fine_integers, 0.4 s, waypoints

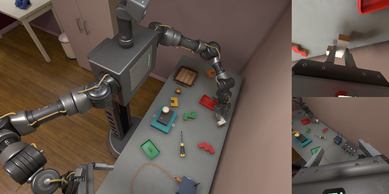R 326 -519 507, 71 48 -52, 68 -65 33, 110. L 666 247 69, 34 -23 -91, 59 80 2, 26. Base. Camera 460 -535 1173, -27 49 -83, 86 50 2
32580,-51937,50681,-23385,-12676,-14829,11000,66551,24709,6914,8587,25975,-1593,2633,0,0,0

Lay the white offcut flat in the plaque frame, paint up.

32499,-51897,50722,-23386,-12680,-14836,11000,59915,28345,11649,14100,24634,-622,1450,-4,0,-1
